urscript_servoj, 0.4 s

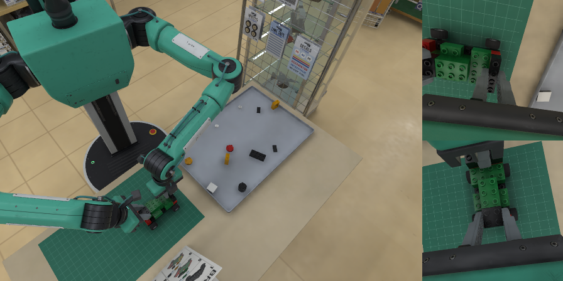R joints 94 35 -108 92 -64 53 126, 615 -79 76, -6 49 -87, 99 15 1, 31. L joints 89 20 -98 90 89 -82 -101, 599 26 74, 1 -1 -100, -15 99 -1, 15. Torso joints 566. Base. Camera 977 -63 963, -45 32 -84, 56 83 1
servoj([1.6329, 0.6121, -1.8836, 1.6013, -1.1098, 0.9334, 2.2047]) # right
rq_move(184) # right
servoj([1.5519, 0.3440, -1.7030, 1.5718, 1.5460, -1.4236, -1.7620]) # left
rq_move(221) # left
set_torso([0.566])
set_base([0.000, 0.000, 0.0000])

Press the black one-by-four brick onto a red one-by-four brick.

servoj([1.6320, 0.6142, -1.8808, 1.6029, -1.1073, 0.9333, 2.2005]) # right
rq_move(197) # right
servoj([1.5523, 0.3433, -1.7031, 1.5737, 1.5461, -1.4273, -1.7569]) # left
rq_move(255) # left
set_base([0.000, 0.000, -0.0004])
